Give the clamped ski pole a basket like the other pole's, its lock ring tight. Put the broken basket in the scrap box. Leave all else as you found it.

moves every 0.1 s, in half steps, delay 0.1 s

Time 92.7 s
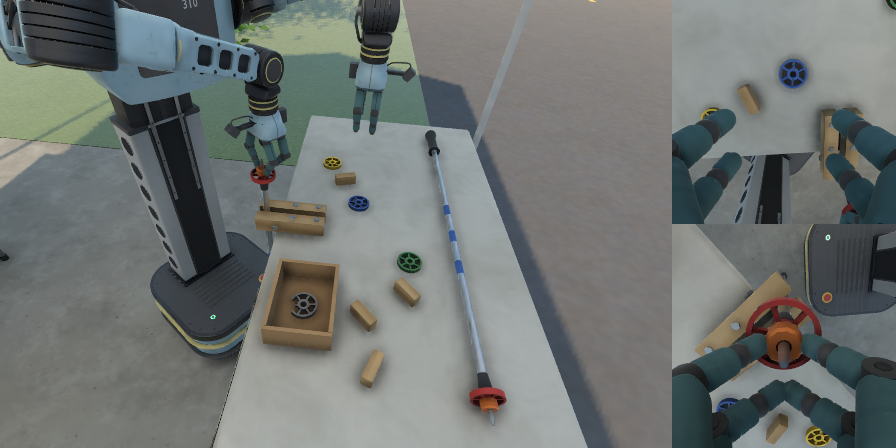C544 R468618418500600500433500574019t519482630i519518631m481505626r481495626e421534363 L523597439500600500483500401066t519541631i519458631m481459631r481541631e515532515

R499496492500554500500
R498496494499540498500
hold
hold
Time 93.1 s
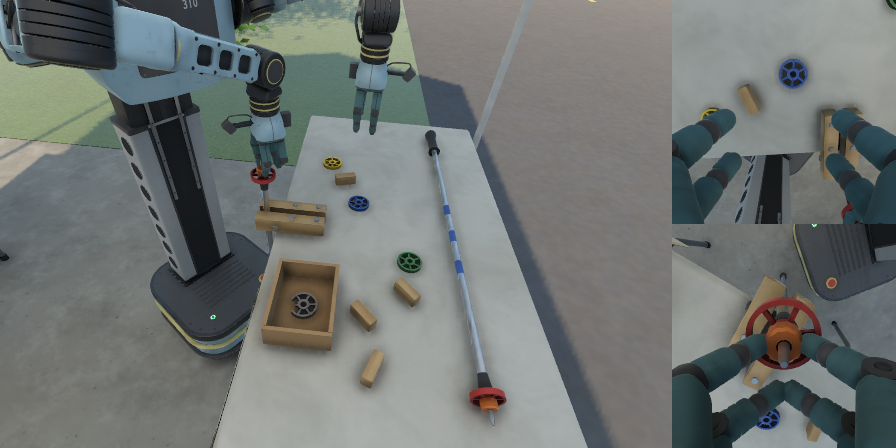C544 R469618416500600500459500591019t519482630i519518631m481505626r481495626e421533363 L523597439500600500483500401066t519541631i519458631m481459631r481541631e515532515

R496498500
hold
hold
R496498500500496500500t500515495i500478490m500487493r500513493
R496498501500492500500t500501500i500501500m500499500r500499500
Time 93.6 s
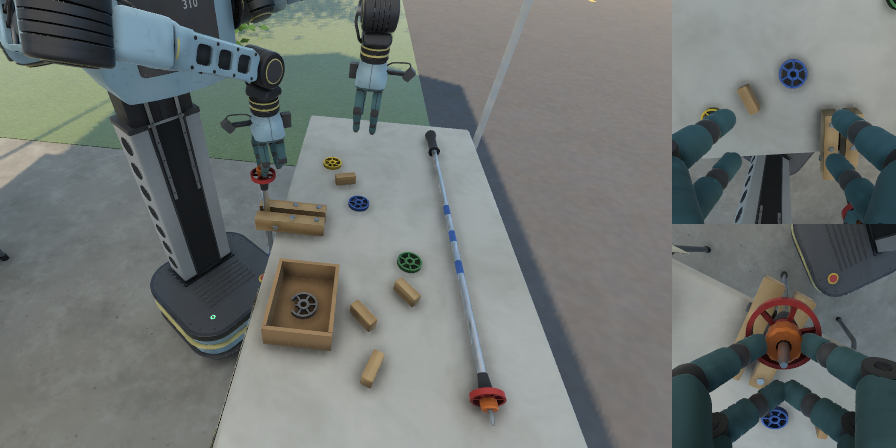C544 R469618416501600500461500592019t519482630i519518631m481505626r481495626e421533363 L523597439500600500483500401066t519541631i519458631m481459631r481541631e515532515

R495498504500478500500t500498500i500502500m500502500r500498500
R494498507498458501500t500496500i500504500m500504500r500496500
R489498511498422501500t500494500i500506500m500511502r500490502
R486498514500390500500t500493500i500506500m500513503r500487503
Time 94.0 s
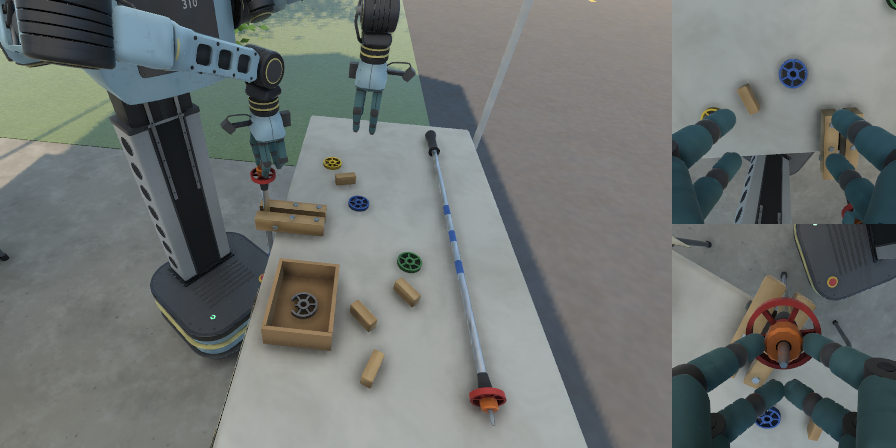C544 R468618417501600500452500588025t519479631i519521631m481508626r481492626e421534363 L523597439500600500483500401066t519541631i519458631m481459631r481541631e515532515

R481498513500366500500t500497500i500503500m500513504r500486504
R478498510500356500500i500501500m500510503r500490503e499508496
R474498505500352500500r500493502e495506493
R474498503500352500500m500504501e492506490
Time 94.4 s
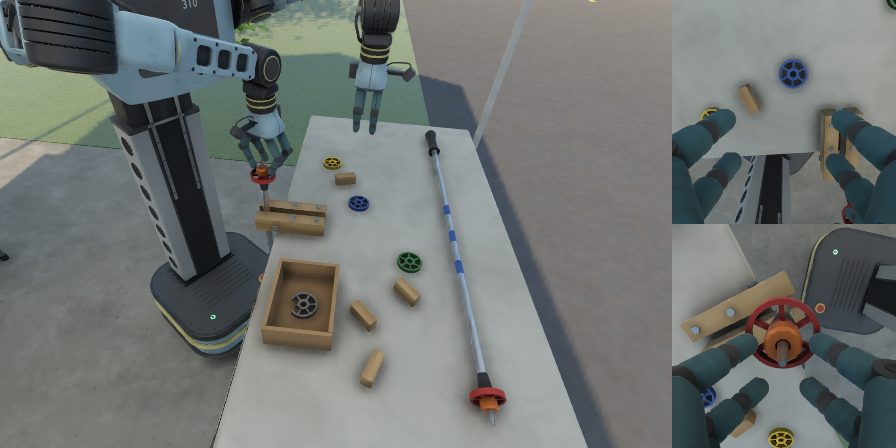C544 R466617419500600500405500532035t519474631i519525631m481522630r481478630e421535362 L523597439500600500483500401066t519541631i519458631m481459631r481541631e515532515

R474500499500350500500e488508485
R474500495500350500500e489508487
R476500488500350500500m500501500r500499500
R479498484500358500500
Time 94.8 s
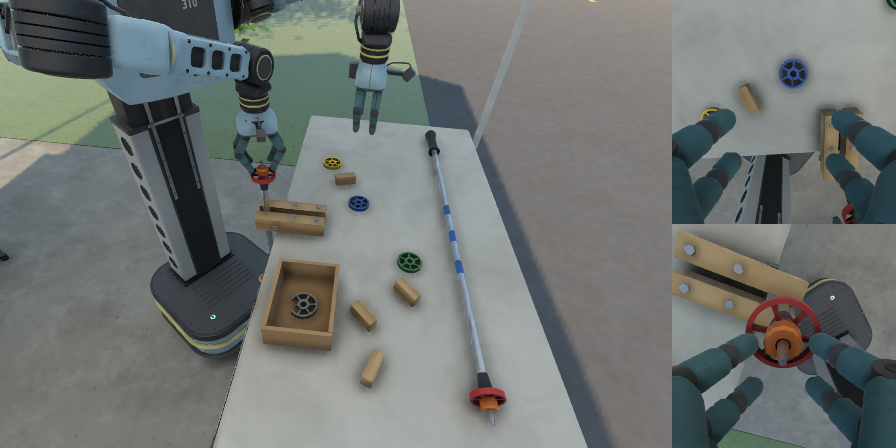C544 R462617419500600500407500462035t519475631i519525631m481524631r481476631e420536361 L523597439500600500483500401066t519541631i519458631m481459631r481541631e515532515

R485498489500396500500
R491498493500440500500
R495500498500474500500
hold
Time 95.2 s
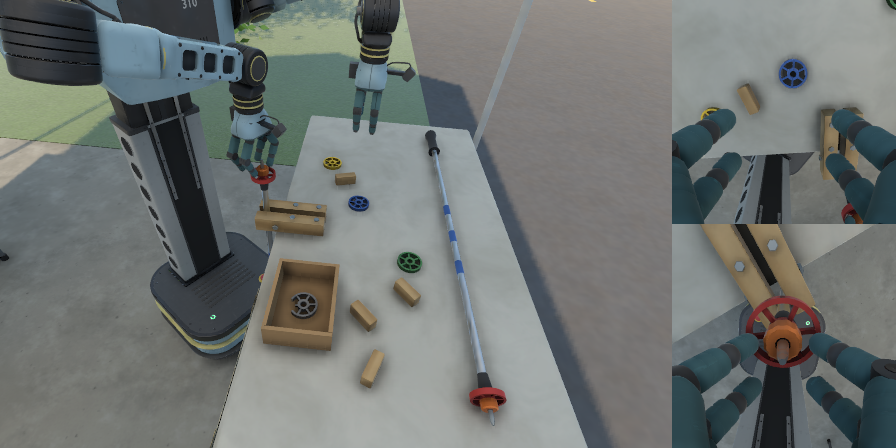C544 R460617417500600500449500414035t519475631i519525631m481525631r481475631e418537359 L523597439500600500483500401066t519541631i519458631m481459631r481541631e515532515

hold
hold
Rt500505500i500495500m500495500r500505500
R497498499500502500500t500511500i500489500m500488500r500511500
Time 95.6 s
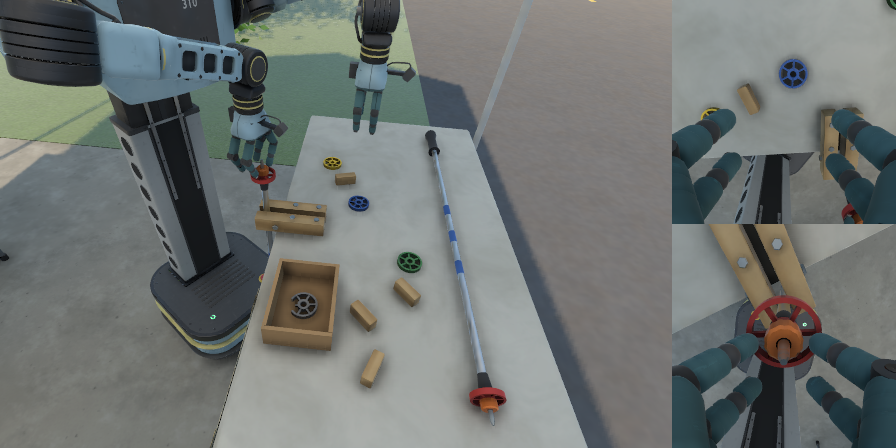C544 R460617417500600500451500413033t519475631i519525631m481525631r481475631e418537358 L523597439500600500483500401066t519541631i519458631m481459631r481541631e515532515

Rt500511500i500489500r500511500
R500498500500504500500t500502499i500496499m500496499r500504499
R500500500500506500500t500511495i500483492m500485493r500515493
R500500500500510500500t500521489i500468482m500473483r500528483
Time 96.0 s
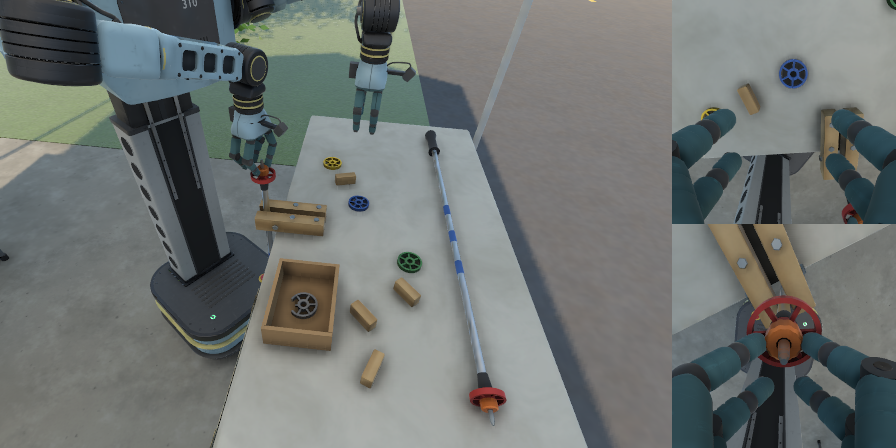C544 R460617417500600500450500414023t519481631i519520631m481515631r481484630e418537358 L523597439500600500483500401066t519541631i519458631m481459631r481541631e515532515

R500500500500514500500t500526486i500462476m500468478r500533478
R501498502499518498500t500525487i500463477m500477484r500523484
R501498502499530498500t500527487i500461476m500476484r500524484
R501498504499542498500
